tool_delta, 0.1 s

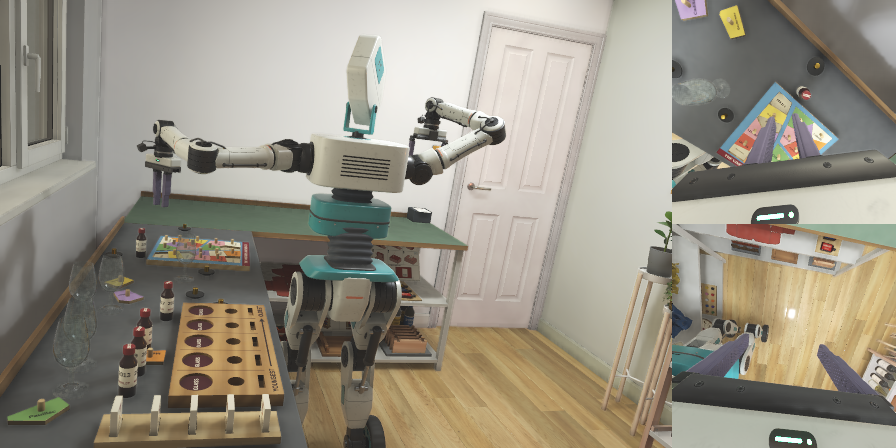R 397 192 2117, 0 100 0, 97 0 25, 128. L -577 401 1774, 0 100 0, -87 0 50, 31. Base. Camera 614, 3 22 98, 99 -13 0

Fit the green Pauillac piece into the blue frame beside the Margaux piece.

R500500500 L500500500500500500500 B490500500
